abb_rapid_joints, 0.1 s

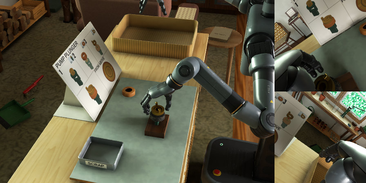R joints 89 51 -48 89 -112 96 -129, 582 -44 290, 0 0 -100, 100 0 0, 96, tips 17 -13 122, 29 106 123, 6 107 125, -18 107 121. L joints -19 56 35 133 56 -88 27, 421 473 116, -1 -1 -100, -97 -24 1, 59, tips 17 -9 124, 27 -85 125, 6 -85 124, -16 -85 121. Torso joints 551. Base. Camera 172 1510 966, 25 -77 -59, -95 -30 -1
T_ROB_R: MoveAbsJ [89.4,51.0,-47.8,88.9,-112.3,95.9,-128.8], vmax, fine, tool0;
T_ROB_R: g_MoveTo 96.0;
T_ROB_R: Set_thumb [16.8,-12.7,121.9];
T_ROB_R: Set_index [29.1,106.0,123.5];
T_ROB_R: Set_middle [5.6,107.0,124.6];
T_ROB_R: Set_ring [-18.0,106.8,121.1];
T_ROB_L: MoveAbsJ [-19.5,56.1,35.2,133.4,56.2,-87.8,27.2], vmax, fine, tool0;
T_ROB_L: g_MoveTo 59.2;
T_ROB_L: Set_thumb [17.4,-9.2,123.6];
T_ROB_L: Set_index [27.0,-84.7,124.6];
T_ROB_L: Set_middle [5.6,-85.1,124.4];
T_ROB_L: Set_ring [-16.0,-84.8,121.1];
Set_torso [551.2];
Set_base [0.0,0.0,0.0];

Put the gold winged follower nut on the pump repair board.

T_ROB_R: MoveAbsJ [89.3,51.0,-47.8,89.0,-112.3,95.9,-128.8], vmax, fine, tool0;
T_ROB_L: MoveAbsJ [-19.8,55.8,35.4,133.2,56.1,-87.5,26.6], vmax, fine, tool0;
T_ROB_L: g_MoveTo 59.3;
T_ROB_L: Set_thumb [17.0,-9.6,123.6];
T_ROB_L: Set_index [27.4,-85.2,124.5];
T_ROB_L: Set_middle [5.6,-85.4,124.4];
T_ROB_L: Set_ring [-15.9,-85.0,121.1];
